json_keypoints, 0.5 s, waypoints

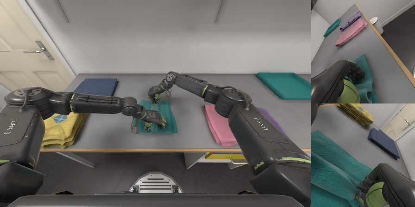R 577 11 828, 0 1 -100, 14 99 1, 1, tips 16 32 124, 21 49 125, 3 49 126, -13 47 121, -28 49 109. L 381 3 824, 0 -1 -100, -15 99 -1, 69, tips 16 -1 123, 21 -85 125, 4 -85 125, -12 -85 121, -28 -85 110. Base. Head 0 49. Camera 101 0 1355, 66 0 -75, 0 -100 0
{"right": {"points": [576.4, 9.8, 948.3, 575.2, 0.6, 828.2, 578.3, 21.7, 828.5], "thumb": [16.4, 32.5, 124.2], "index": [21.0, 48.9, 125.2], "middle": [3.1, 48.5, 125.7], "ring": [-12.6, 46.8, 121.3], "little": [-27.6, 48.7, 109.1]}, "left": {"points": [380.5, 3.8, 944.2, 374.3, 46.5, 823.8, 387.3, -41.4, 824.7], "thumb": [15.6, -1.0, 123.4], "index": [21.0, -85.1, 125.1], "middle": [4.1, -84.6, 124.8], "ring": [-12.2, -84.9, 121.0], "little": [-28.2, -85.0, 109.6]}, "base": [0.0, 0.0, 0.000], "head": [-0.001, 0.849]}

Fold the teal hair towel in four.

{"right": {"points": [575.6, 9.5, 944.7, 574.1, 0.7, 824.6, 577.0, 21.0, 824.8], "thumb": [21.3, 77.8, 99.1], "index": [18.1, 23.0, 111.1], "middle": [5.7, 34.4, 117.5], "ring": [-12.6, 46.5, 121.1], "little": [-27.5, 48.6, 109.1]}, "left": {"points": [381.4, 4.1, 943.3, 379.1, 20.5, 823.2, 384.3, -14.8, 823.5], "thumb": [16.6, -38.0, 120.0], "index": [20.8, -64.9, 122.8], "middle": [4.0, -71.9, 123.6], "ring": [-12.5, -74.9, 121.5], "little": [-27.8, -76.7, 109.2]}, "head": [0.001, 0.849]}
